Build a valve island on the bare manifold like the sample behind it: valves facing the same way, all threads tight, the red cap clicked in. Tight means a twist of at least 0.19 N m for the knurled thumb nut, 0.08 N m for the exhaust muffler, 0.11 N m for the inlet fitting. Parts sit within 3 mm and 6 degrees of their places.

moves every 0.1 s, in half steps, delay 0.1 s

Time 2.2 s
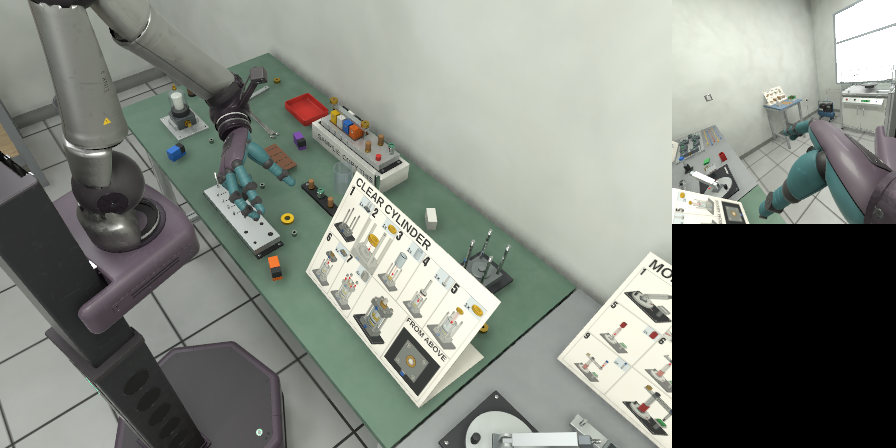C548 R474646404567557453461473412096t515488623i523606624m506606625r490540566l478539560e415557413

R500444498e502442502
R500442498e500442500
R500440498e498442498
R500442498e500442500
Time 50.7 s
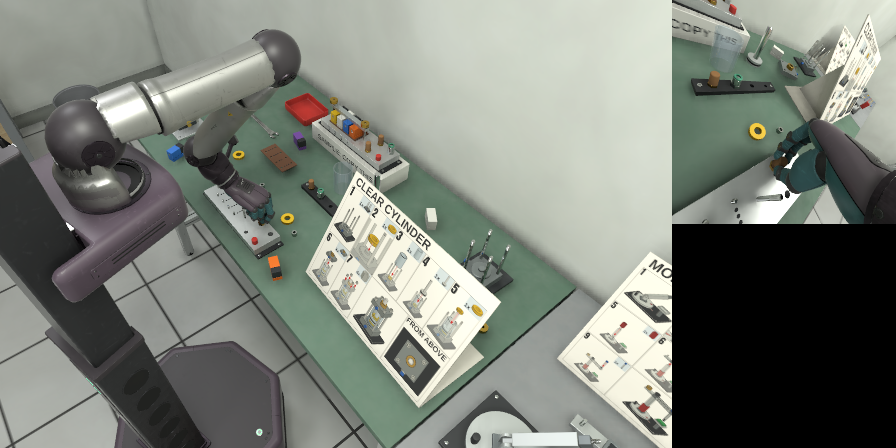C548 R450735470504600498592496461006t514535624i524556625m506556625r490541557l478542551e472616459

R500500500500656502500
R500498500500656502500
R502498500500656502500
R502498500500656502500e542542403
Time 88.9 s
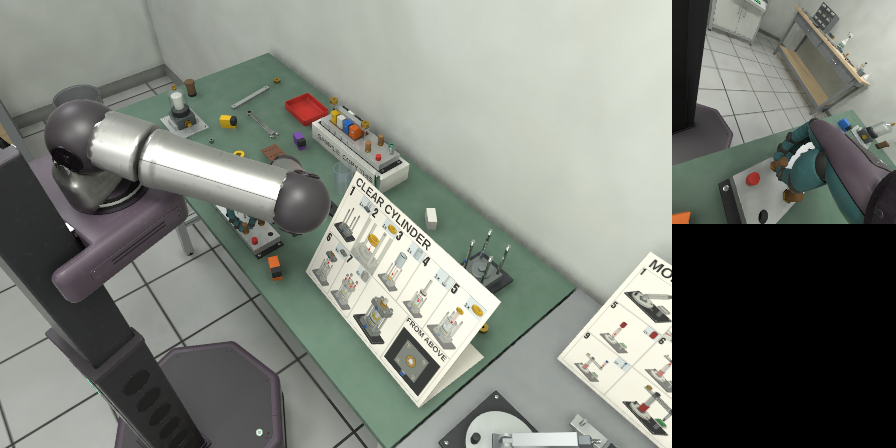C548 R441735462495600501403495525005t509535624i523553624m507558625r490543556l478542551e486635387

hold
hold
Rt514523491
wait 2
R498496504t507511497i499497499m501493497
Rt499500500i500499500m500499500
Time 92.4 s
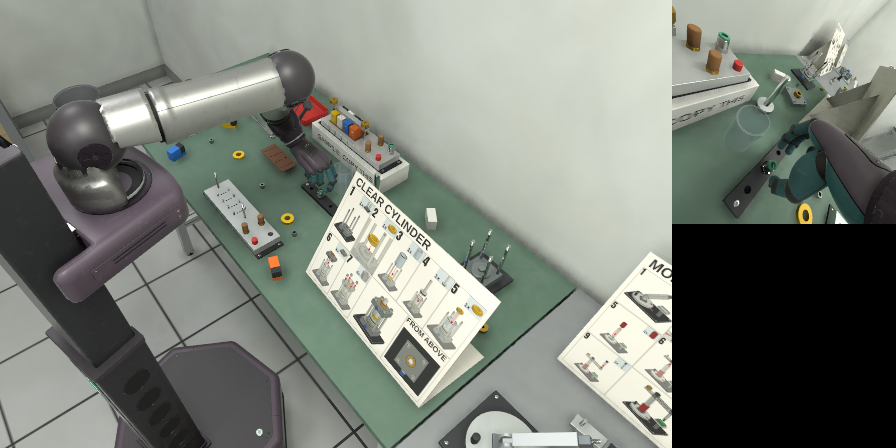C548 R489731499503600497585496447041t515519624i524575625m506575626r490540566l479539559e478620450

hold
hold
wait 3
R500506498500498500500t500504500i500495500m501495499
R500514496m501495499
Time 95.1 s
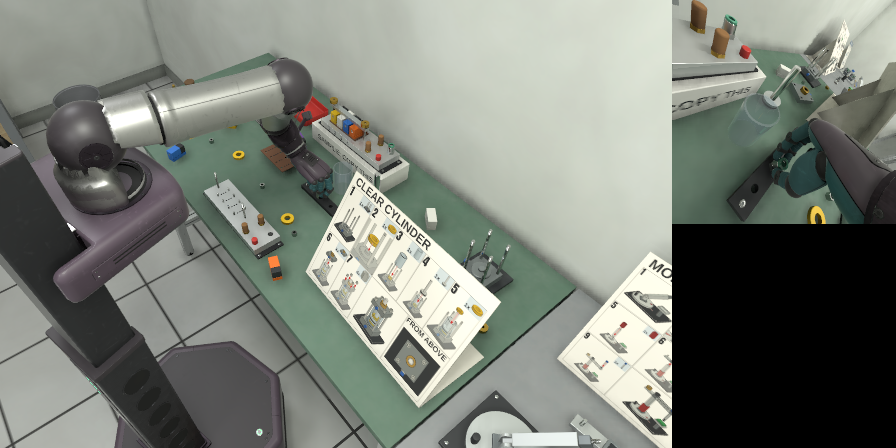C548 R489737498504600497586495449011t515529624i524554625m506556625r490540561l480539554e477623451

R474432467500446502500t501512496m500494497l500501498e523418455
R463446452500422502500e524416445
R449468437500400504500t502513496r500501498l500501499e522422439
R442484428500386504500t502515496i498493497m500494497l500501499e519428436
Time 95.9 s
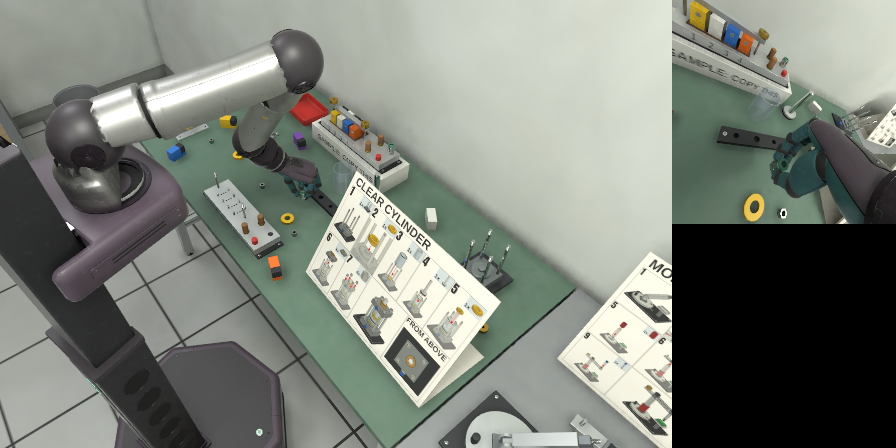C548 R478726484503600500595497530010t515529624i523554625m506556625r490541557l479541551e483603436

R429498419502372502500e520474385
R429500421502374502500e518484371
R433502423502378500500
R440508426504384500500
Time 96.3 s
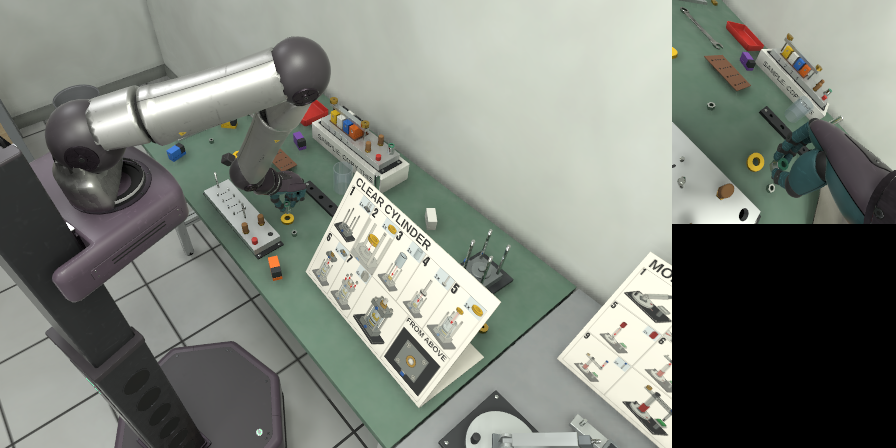C548 R466726471501600503548497588010t515530624i523554625m506556625r490542556l478541551e487598415

R453520437504404500500
R467530451502428498500
R480532468502454498500
R490526485
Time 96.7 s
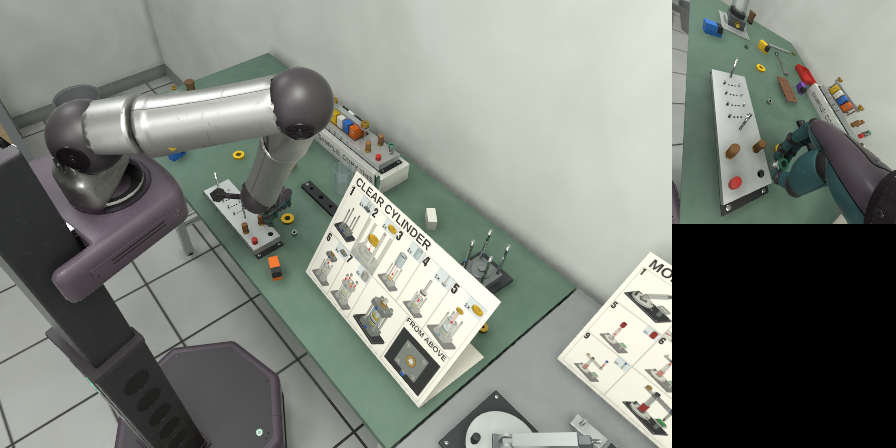C548 R458728463500600504504496600010t515530624i523554625m506556625r490542556l478541551e488600401

Rt501511497i499493498m500495498r500501499l500501500
hold
R500502498
Ri498493497
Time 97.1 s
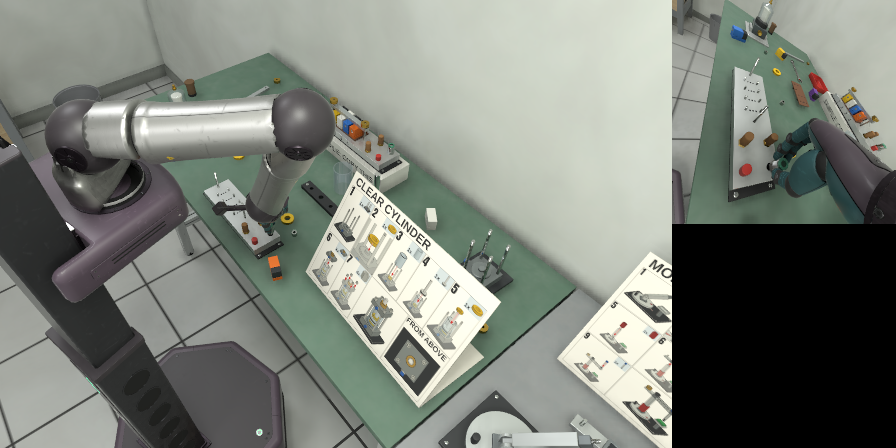C548 R457732461500600505493495600011t515529624i524554626m506556625r490543556l478542551e488604397

hold
hold
hold
R496502504492500501500
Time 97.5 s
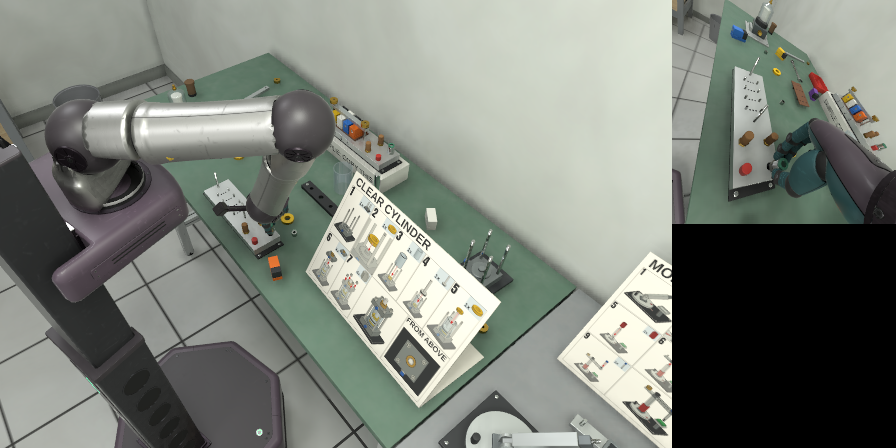C548 R457732461500600505493495600011t515529624i523554625m506556625r490543556l478542551e488605396

R495504511486500500500
R495504511
R495502509
R496502502
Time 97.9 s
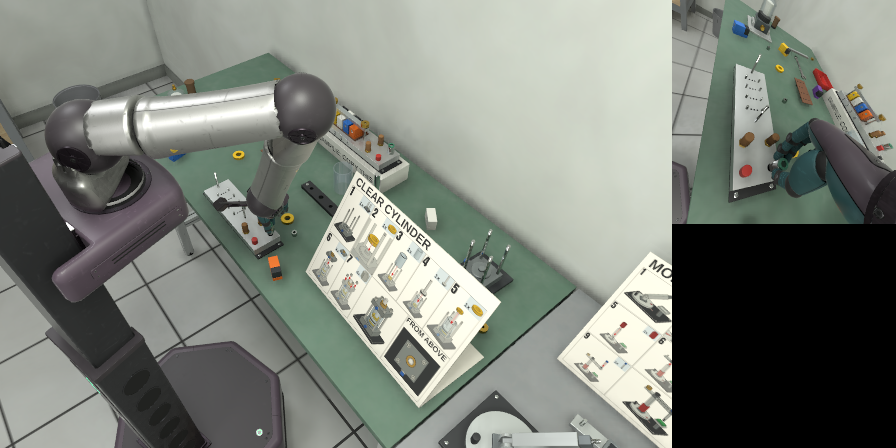C548 R457732462500600499493501600011t515529624i523554625m506556625r490543556l478542551e488602404

R498504498
R498506498
R498506500500502500500
R498504500500510500500
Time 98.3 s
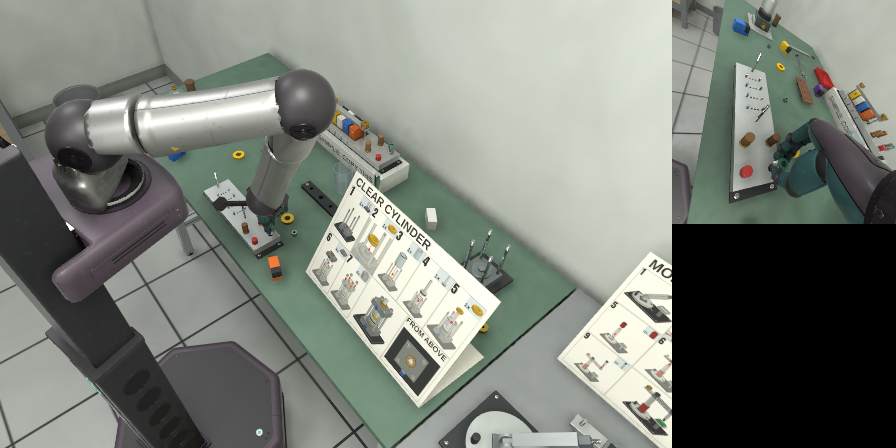C548 R457733462500600499493501600011t515529624i523554625m506556625r490543556l478542551e488602406

R498504500500524500500
R500502500500538500500
R500502500500550500500
R502502498500556500500
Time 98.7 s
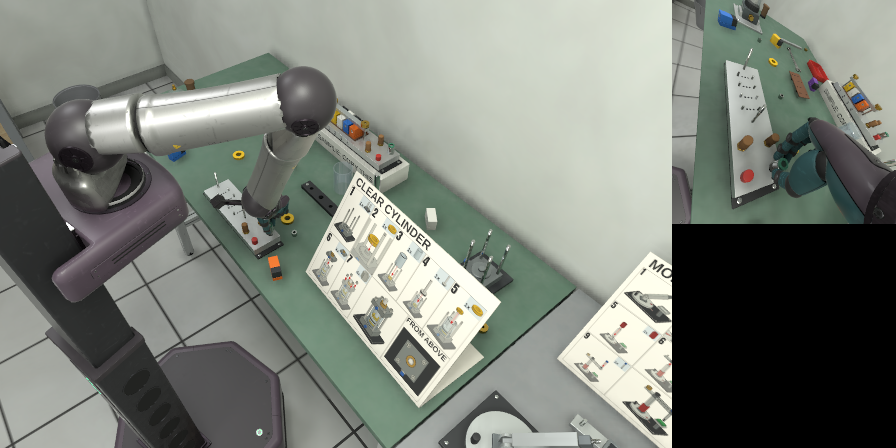C548 R457734462499600499506501600011t515529624i523554625m506556625r490543556l478542551e488603409

R500502496500554498500t503514496i498492497m500494497
R500504496500540498500t503516495i498491496m499493496
Rt503517495i498490496m499492496
R500502498t502515496i498491497m500494497
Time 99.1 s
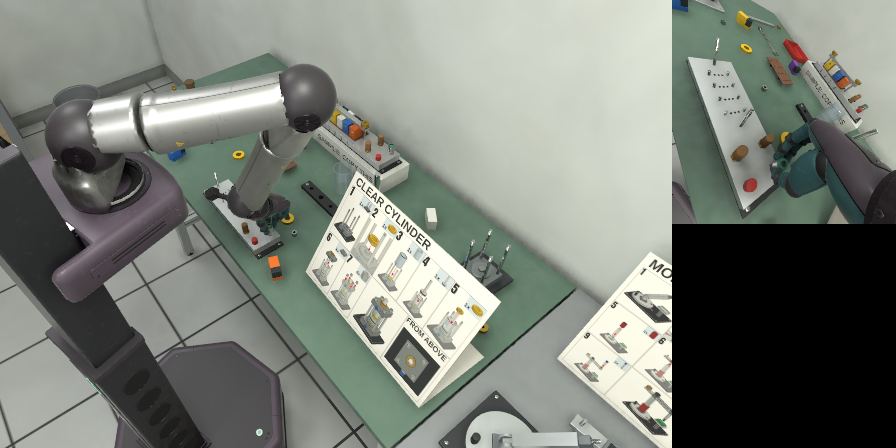C548 R457734462499600499533501595010t516529624i523554625m506556625r490543556l478542551e488605415

Rt502512497i499493497m500495498
Ri498492497
Ri498493497
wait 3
R498502500
hold
R500502498500502500500e501504494
R500502498500512500500t502514496i499492497e502508498
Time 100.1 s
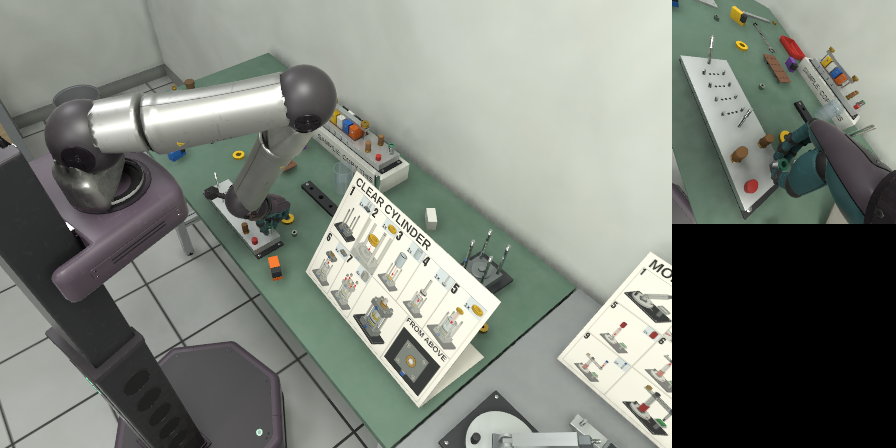C548 R457735462500600499534501594011t516529624i523554625m506556625r490543556l478542551e488606415

R500502498500526500500t502516495i498491496m500494497
R500502500500548500500t502518495i498490496m500493497
R500502500500570500500e504542516
R502502500500600500500
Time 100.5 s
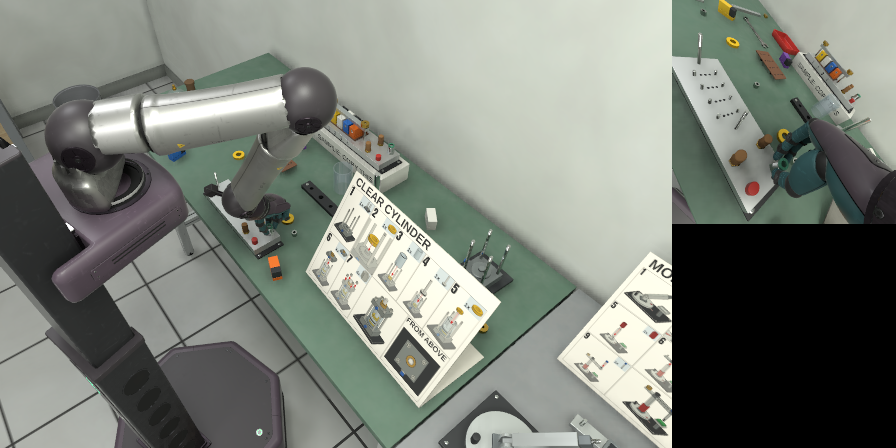C548 R457735462499600499544501590010t515529624i524553625m506556625r490543556l478542551e489607416

R504502498500624500500i497492497e503592508
R504502496500642500500
R503502494498650498500e496624498
R501502492498654498500
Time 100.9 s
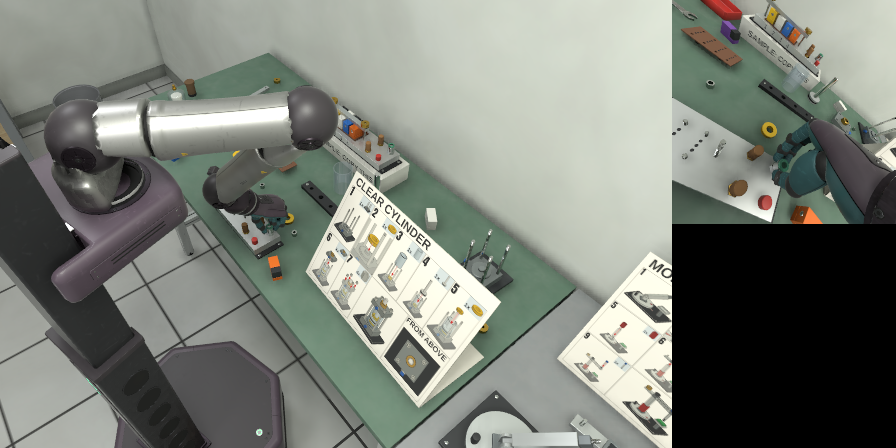C548 R458735462498600501591501542010t514528624i523552625m506555625r490543556l478542551e489623417

R499502492498654498500e481636488
R499502492498656500500t505519494i499493497
R497502490498656500500e478594498
R495502490498656500500e487540528
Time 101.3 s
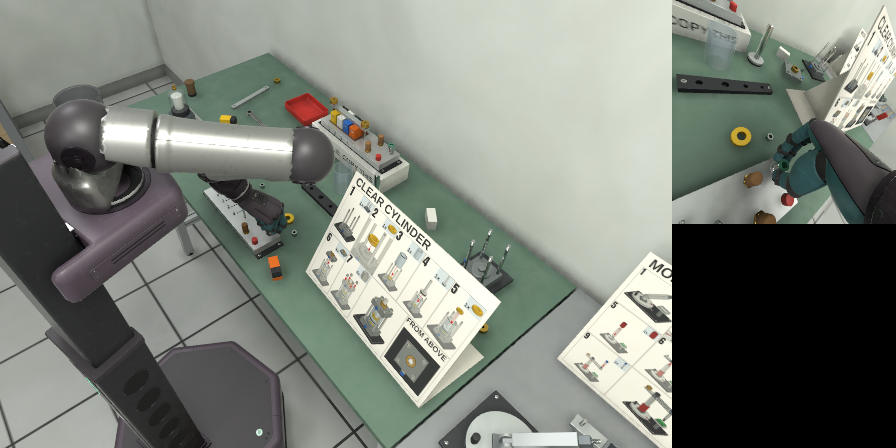C548 R458735461499600502596501473010t513529624i523552625m506556625r490543556l478542551e487638415

R495502492498654500500e496498539
R493500495498654500500e498496522
R494500497498656500500
R494500497500656500500e497524458
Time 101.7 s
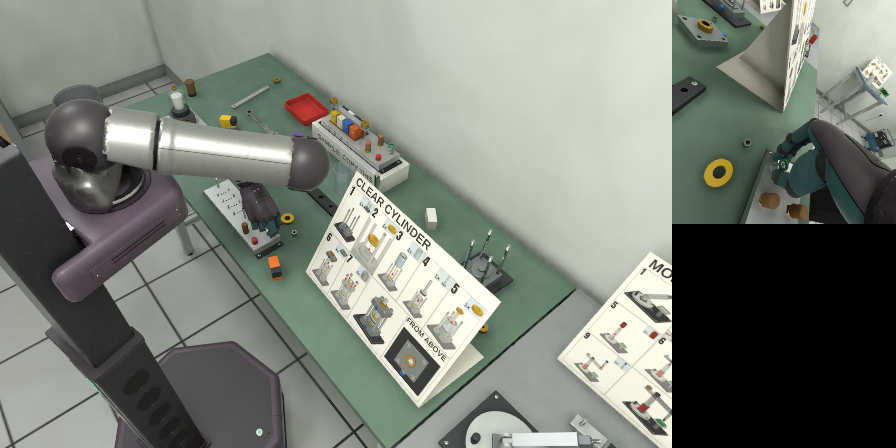C548 R458735460500600502537501407010t515529624i524553625m506556625r490543556l478542551e486643418

R494500497500656500500e497526438
R494500499500656500500
R494500499500656502500
R494500501500656502500e492516394
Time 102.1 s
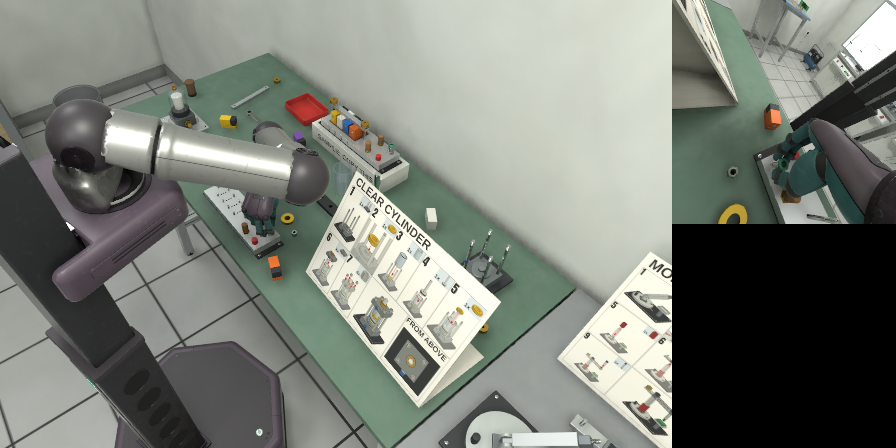C548 R457735460502600501466502406010t515529624i524553625m506556625r490543556l478542551e485646411

R494500501500656502500
R496500502500656500500
R496500502500652500500
R496500502500634502500e454528370
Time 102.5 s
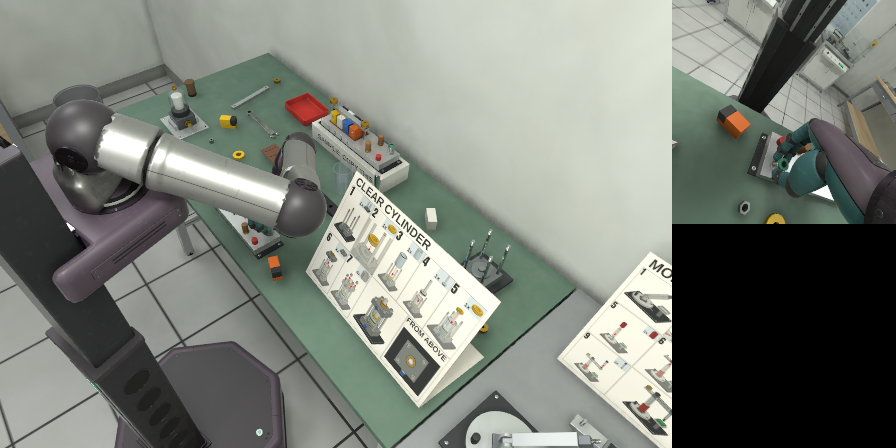C548 R456735460502600500405502470010t515529624i524553625m506556625r490543556l478542551e482649389

R498500502500608502500
R498500502502572502500
hold
Rt505518495i498491496
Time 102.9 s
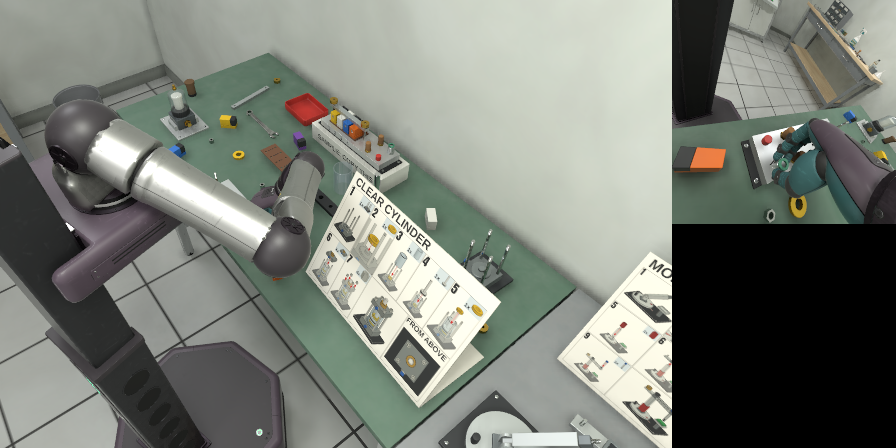C548 R456735461501600499402501521010t515529624i524553625m506556625r490543556l478542551e478652377

R498500500500506500500t504515496i498492497m499494498
Rt504512497i498493497m500495498
Rt504513496
Rt503511497i498494498m500496498
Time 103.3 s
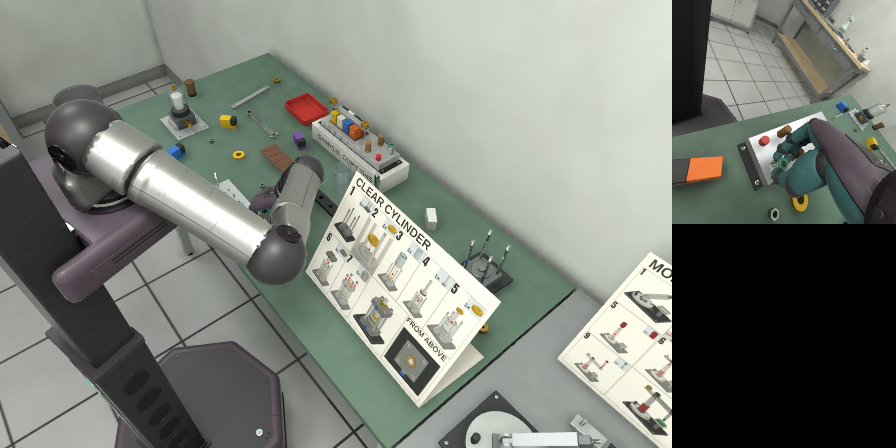C548 R456735461501600499404501529010t516529624i524553625m506556625r490543556l478542551e476652375

R500500498500498500500t501504499i500498499m499499499
R500500498500492500500t500499500i500501500m499501500
R504498498503476506500t500497500i500503500m500503500
R508498499503454510500t500495500i500505500m500505500
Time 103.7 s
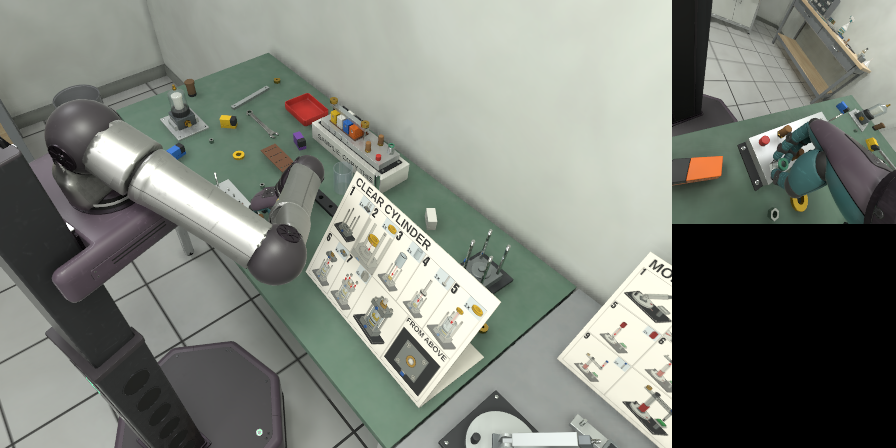C548 R456735461501600499404501528012t516528624i524555625m506557625r490543556l478542551e477652375

R508498501501416510500t499492500i501515500m500512500r500498504l501498503e532494589
R504498502499380506500t499498500i500514499m500512500r500499504l501497504e542482630
R500498504498354504500t499501500i499508500m501507500r500498507l500499504
R498498502498342502500t500503500i499501500m501501500l500499502
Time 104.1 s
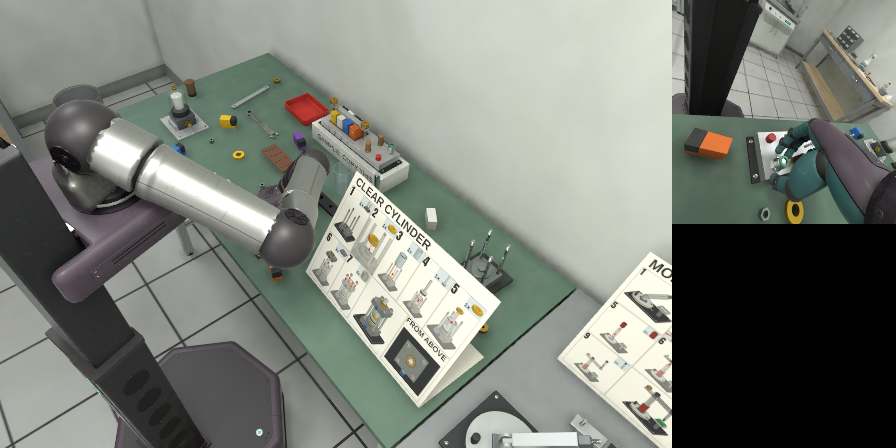C548 R457735461497600499402497482032t515523624i524569625m506570625r490541559l479540554e482650392

R498496502498338500500m500498500r500500504l500500502e525456658
R496496502498336500500r500500502
R496496500498334500500i500499500r500500502l500500502
R496498500498334500500r500500502e499450621
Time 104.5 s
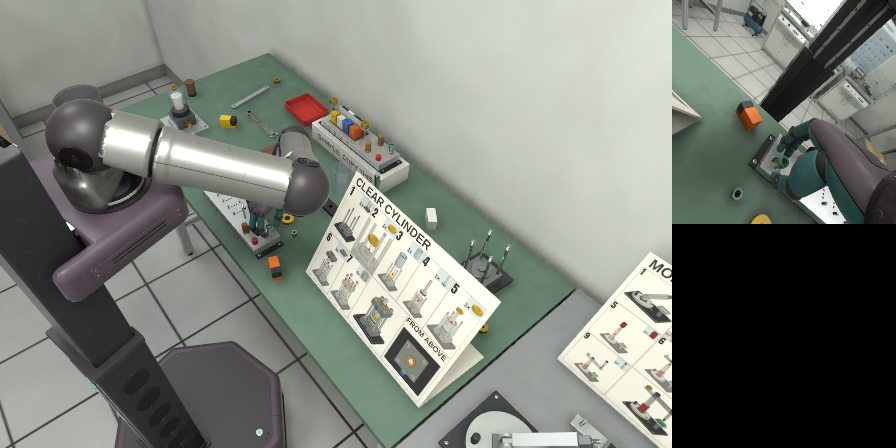C548 R457735461498600497449496414029t515525624i523569625m506569625r490540564l478540556e486643415

R498498500498334500500l500500502
R498498498498336498500r500500501
R498496498500336498500l501500501e491438579
R496498498500336498500
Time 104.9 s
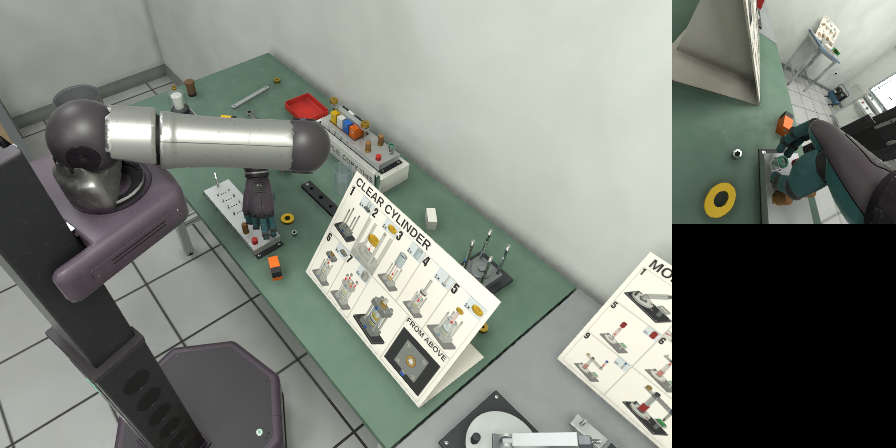C548 R457735461501600496524496403028t515525624i523568625m506568625r490541566l478540558e485637427

R496498498500336500500l501500501e490430557
R496498498500336500500l500499501
R496496496498336500500e491418543
R496496496498336500500
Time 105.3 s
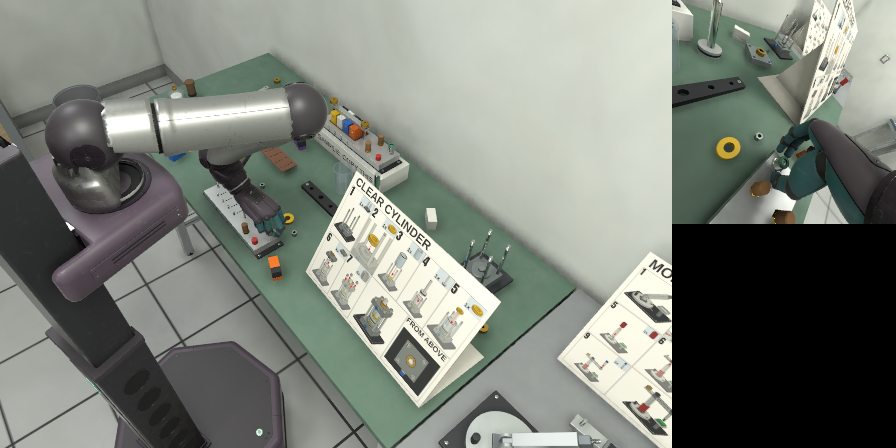C548 R458735461504600499594496467028t515525624i524568625m506568625r490540566l479539560e483623439

R495496494500336500500e490418521
R495498494500336500500
R493498495500338502500e495424494
R493498495500340502500
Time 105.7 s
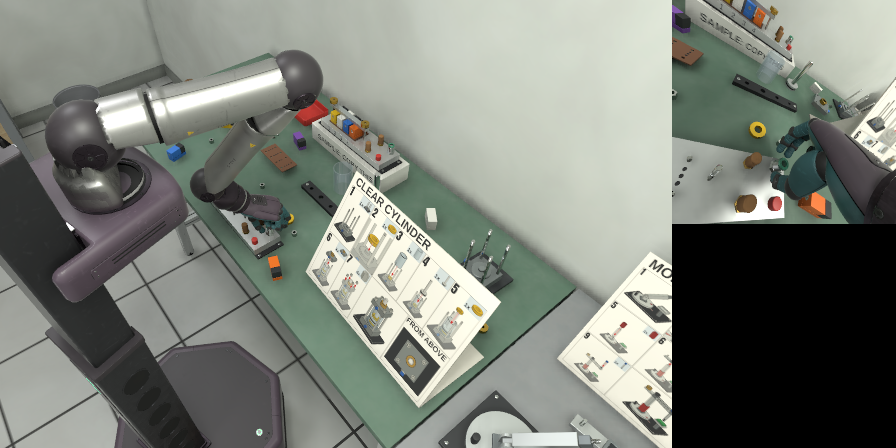C548 R458735462504600502591495542028t515525624i524568625m506568625r490540566l478539560e482613442

R495498492500346502500
R499498490500354500500
R501500488498368500500
R503500488498388498500
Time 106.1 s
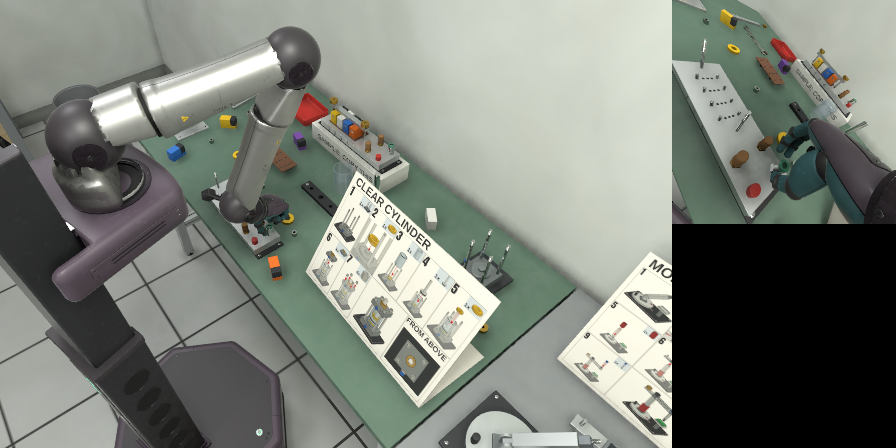C548 R457734462501600505521495598028t515525624i524568625m506568625r490540566l478539560e481601440

R505502489498418500500
R505500493498450500500
hold
hold
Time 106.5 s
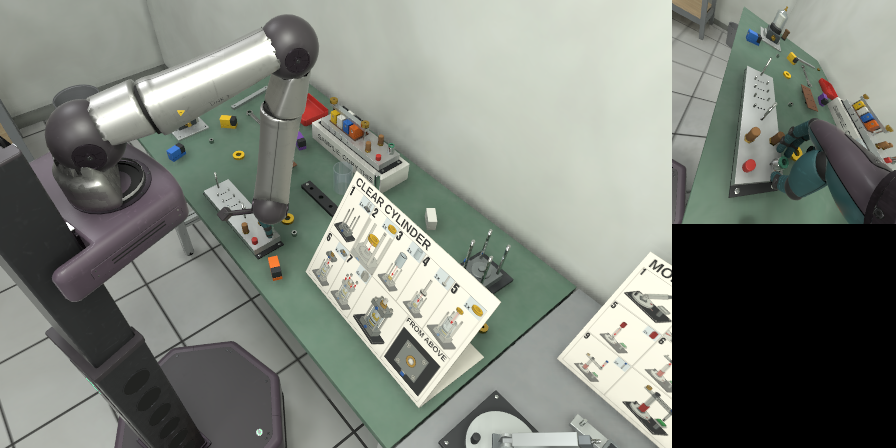C548 R457735461499600504479496598028t515525624i524568625m506568625r490540566l478539560e481598439

hold
hold
hold
R500500500502502500500t500504500i500495500m500495500
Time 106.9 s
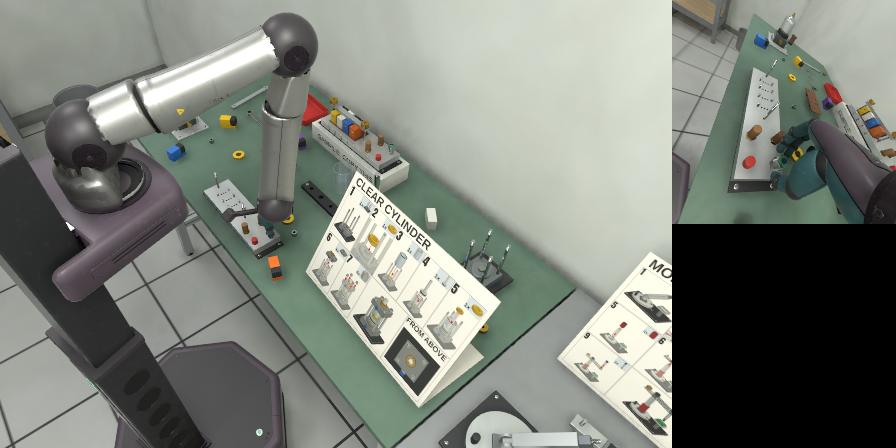C548 R457735461499600503475497597028t515525624i524568625m506568625r490540566l478539560e481597440

R500500498502504500500
Rt500504500i500495500m500495500
R498498498500504500500t500503500i500495500m500495500
Rt500503500i500495500m500495500
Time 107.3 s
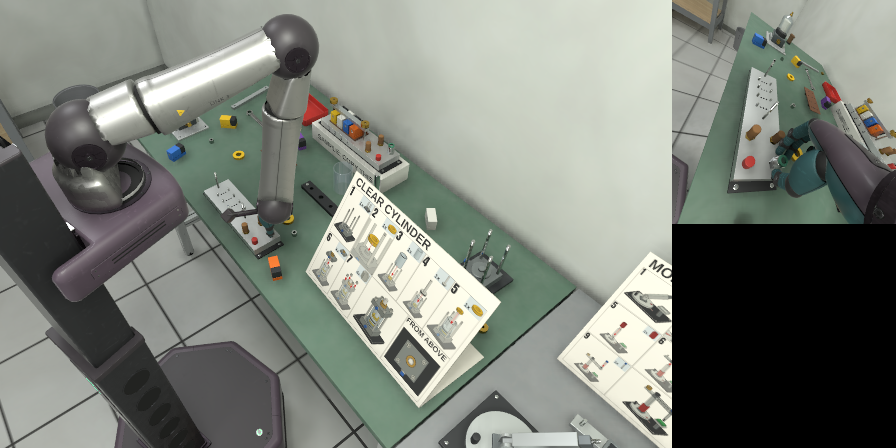C548 R457735461499600504477496597019t515529624i524563625m506563625r490540566l478539560e481598439

R498498500500506500500t500503500i500495500m500495500
R498500498500522500500t500504500i500500499m501500500
R498500498500544500500t499500500i500498499m500499499
R498500500500576500500t500507498i499495499m500496498r500500499l501501499
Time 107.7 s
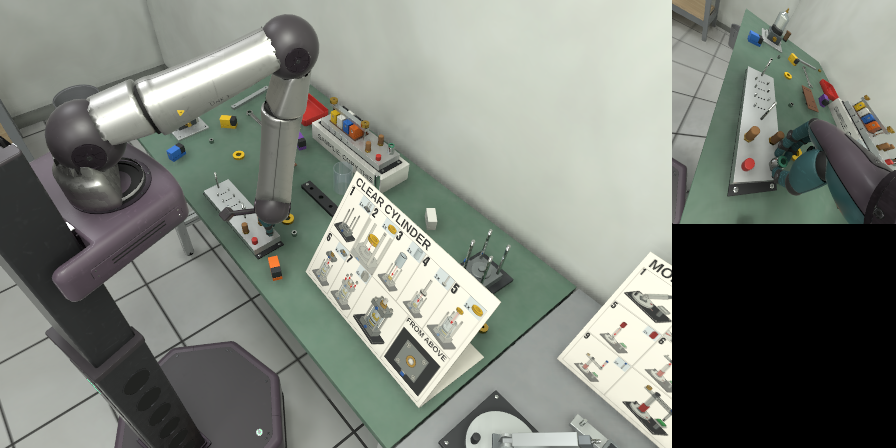C548 R457734461499600504487496599014t515531624i524560625m506561626r490540566l478539560e481598438

R498500500500602500500t502513496i499492498m499492497r500500497l501500497
R498500500500626500500t504519494i498492497m499491496l501500497
R500500498500640498500r500500497l501500497
R500500496498650498500t504520493i499494498r500500497l501500497
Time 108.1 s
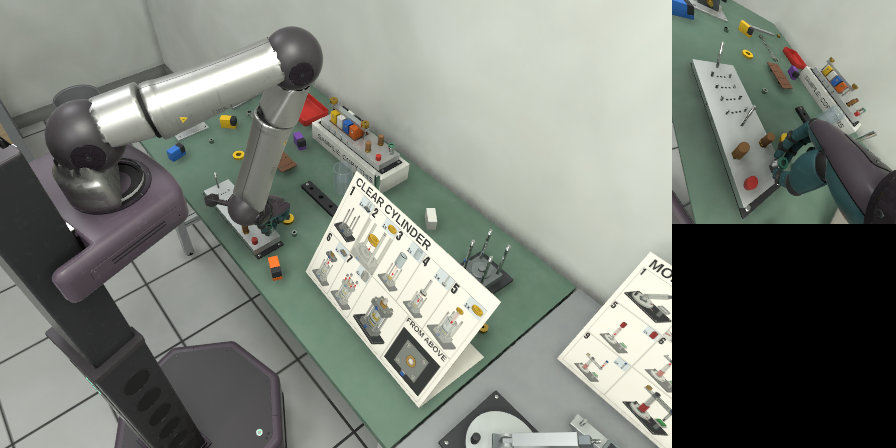C548 R457735462500600505536496593011t514531624i523556624m506557625r490540564l479539557e482602438

R498500496496658498500t504520494r500500497
R498500496496662498500r500500497l500500498
R498500496496664498500r500500497l500500498e504586498
R498500496498664498500
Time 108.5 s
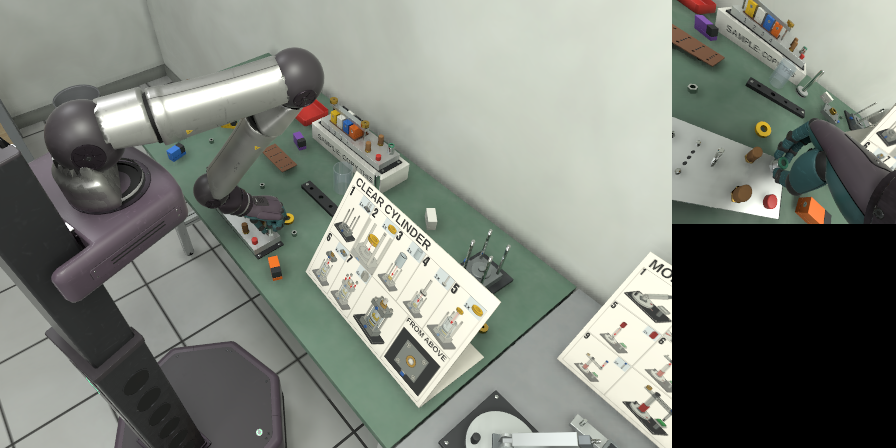C548 R457735461503600502593496536010t514531624i524556625m505557624r490540560l479539554e483613440

R498500498498664498500t505520493m500493497r500501498l500501498e509592469
R498500498498666500500
R498500500498666500500e507588451
R498500500498666500500t504519494i498493498r499501499l500501499
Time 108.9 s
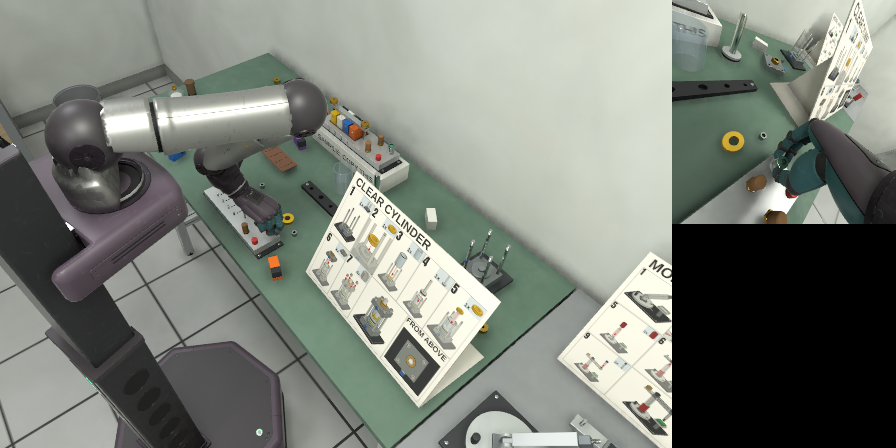C548 R457735461504600499588496452010t515532624i524557625m506558625r490541558l479540552e484626437

R498500500500666500500
R500500500500666500500e504572423
R500500500500666500500i498491497m500492497r500501499l500501500
R502500500500666500500
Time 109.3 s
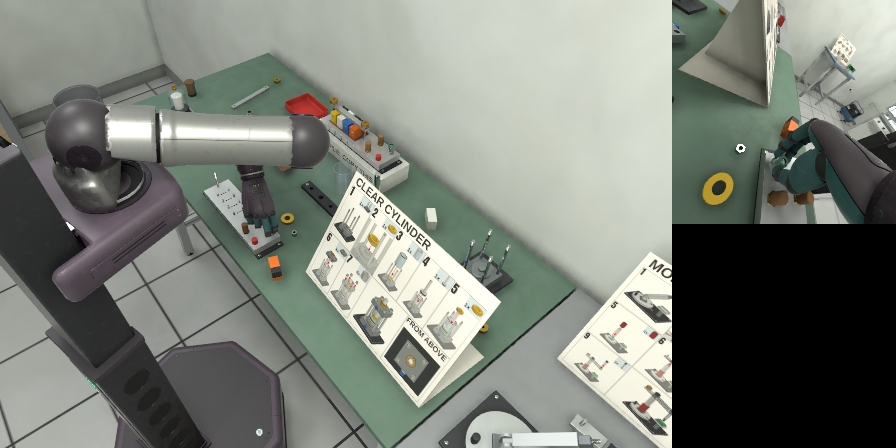C548 R457735461501600496509496400010t516533624i523558626m506558625r490542557l478541551e485640424

R502500498500666500500e495560384
R502500498500666500500e495544376
R502500498500666500500e494526368
R502500498500666500500
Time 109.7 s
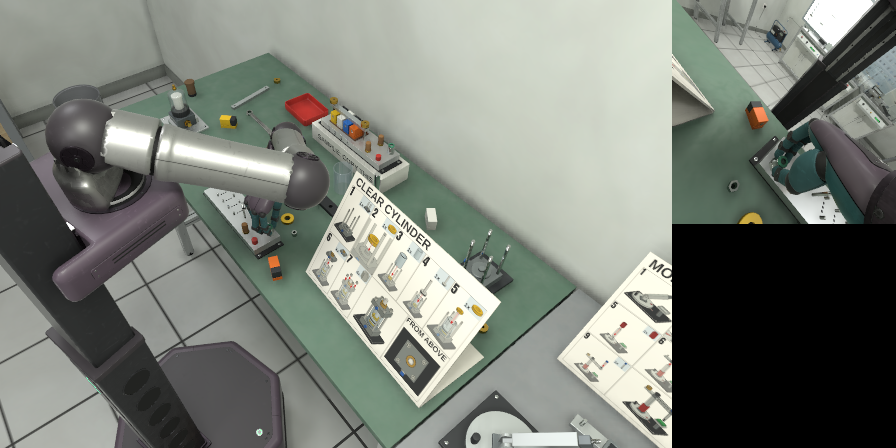C548 R457735461498600497429496430010t516532624i523558626m506558625r490542556l478542551e485647406

R502500498500666500500
R502500498502654500500
R502500498502634502500e450528355
R502500498502600502500
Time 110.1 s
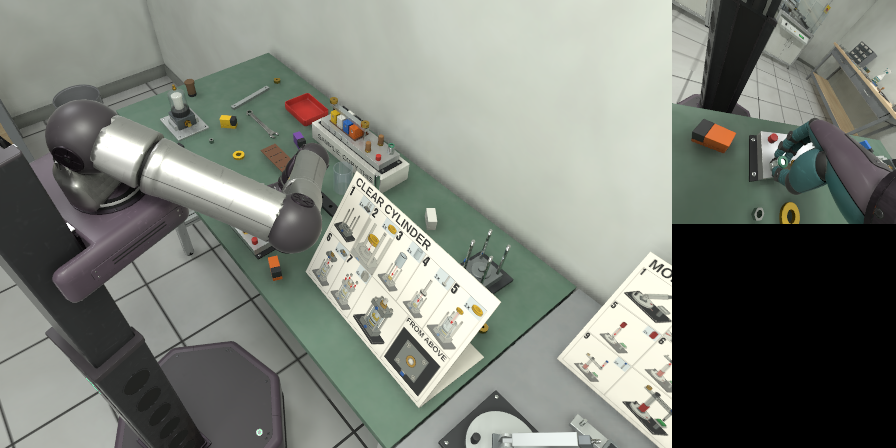C548 R457735461496600500400496505010t516533624i523558626m506558625r490542556l478542551e481650383

hold
R502500498500530500500
Rt501518493r500501499
hold
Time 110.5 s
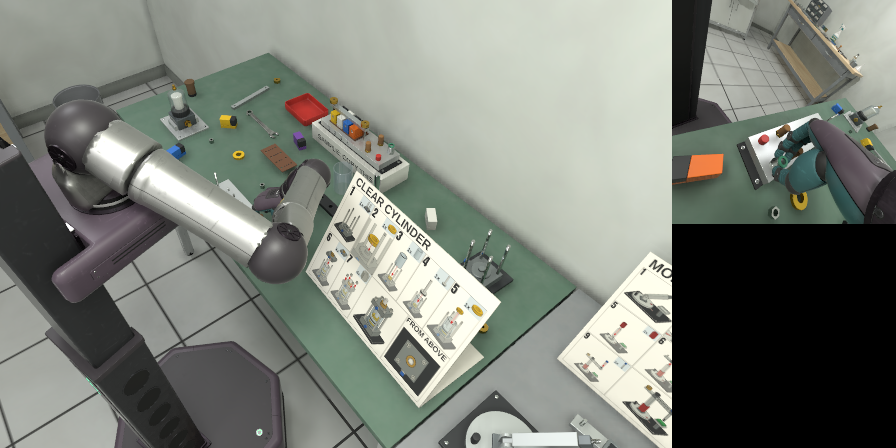C548 R457735461495600501405495530010t516533624i523558626m506558625r490542556l478542551e477652375

hold
hold
R500500500500498498500t501509497i499495498m500496498
R500500500500492498500t500500501i500500501m500499500
R500500500500476498500t500498500i500502500m500502500
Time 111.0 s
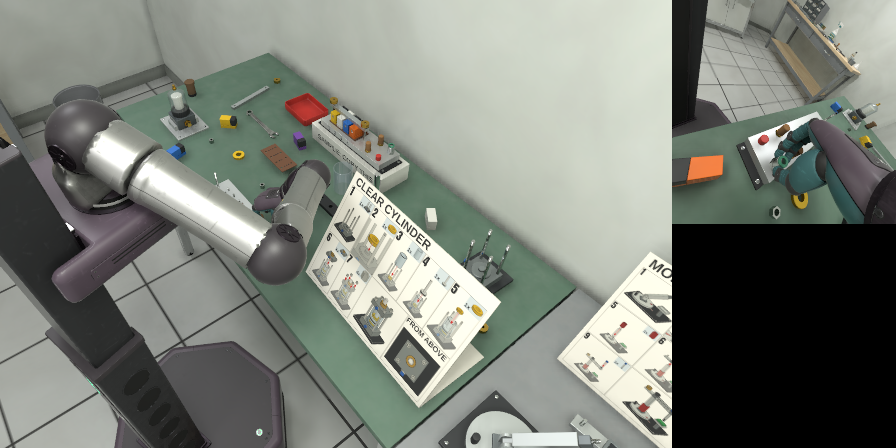C548 R457735461495600501405495531011t515533624i523559626m506559625r490543556l478542551e477652375

R500500500500454500500t500496500i500504500m500504500
R500500500500416500500t500492500i500510499m500510500r500499502l500499501
R498500500500380500500t500494500i500510499m500510500r500497503l500500503e542478630
R498498502500354500500t500497500i500505499m500506499r500498506l500499504
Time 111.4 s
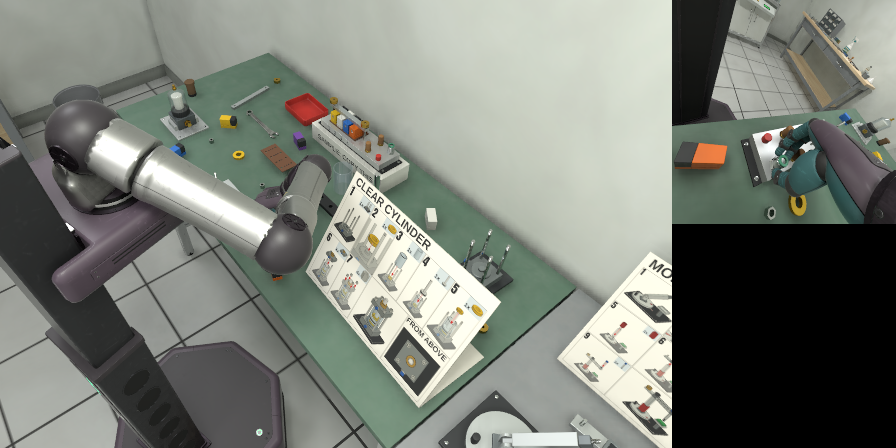C548 R458735461496600500400496503025t515526624i523566626m506566626r490542557l478541552e482649386

R496498502500342500500m500501500r500499504l501497504
R496498502498338500500i500499500m501499500l501498505e522462661
R496498500498336500500i500499500r500500502
R496498500498336500500m500499500r500500502
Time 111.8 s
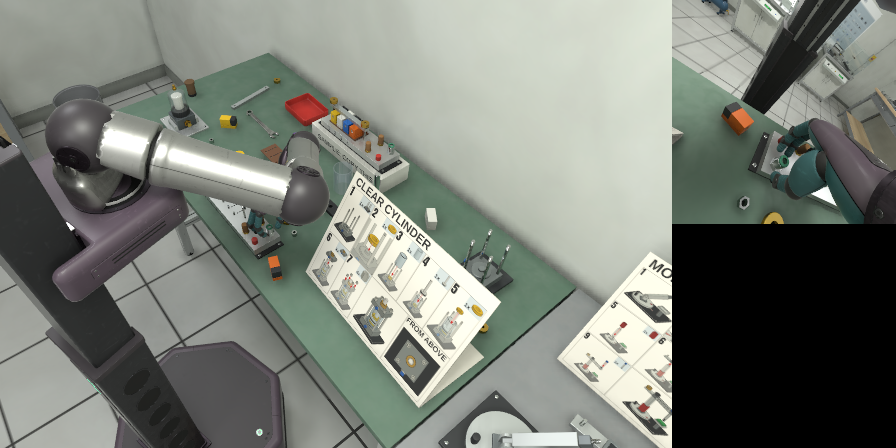C548 R457735461497600498430497429029t515525624i523569625m506569625r490540562l479539557e486644410

R496498500498336500500r500500502l500500502e497452621
R496498500498336498500r500500502
R496496498498336498500r500500502e490446594
R496496498498336498500r500500502
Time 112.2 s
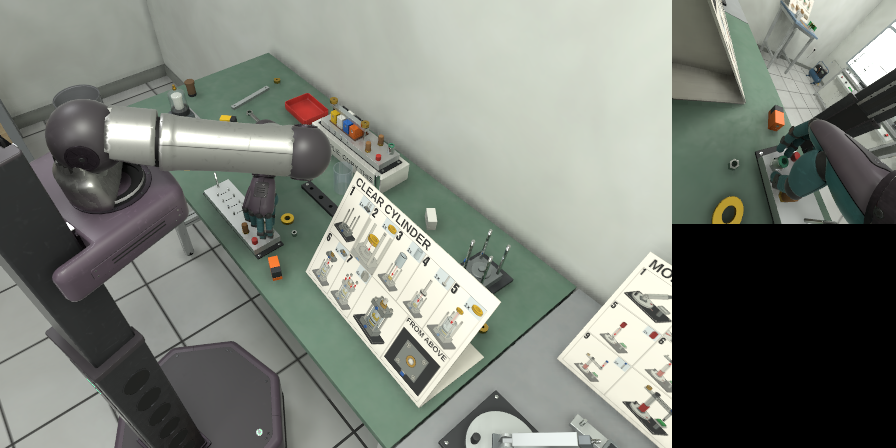C548 R457735461500600496510496401028t515525624i523569625m506568625r490540565l478539560e485636428

R496498498498336500500
R498498498500336500500e485430566
R498498498500336500500e488428552
R496496496500338500500
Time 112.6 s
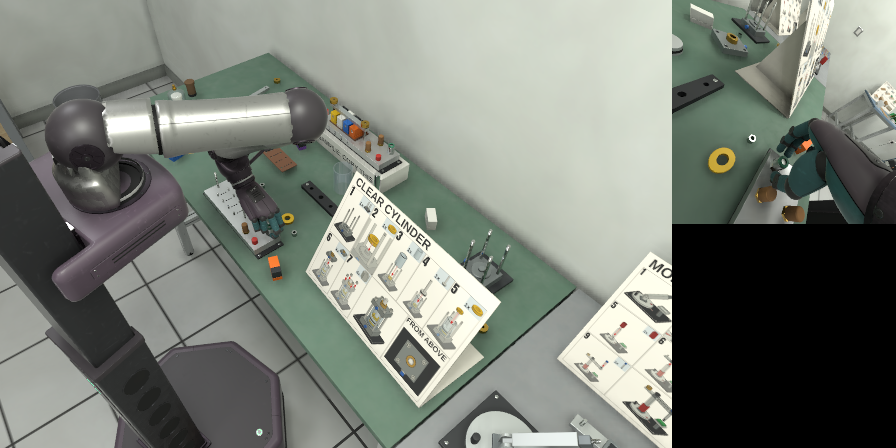C548 R458735461504600498583496444028t515525624i523569625m506568625r490540566l478539560e483625438

R496496496500338500500e487428532
R493496495500338500500
R495498494500338500500
R493498495500338500500e492430503
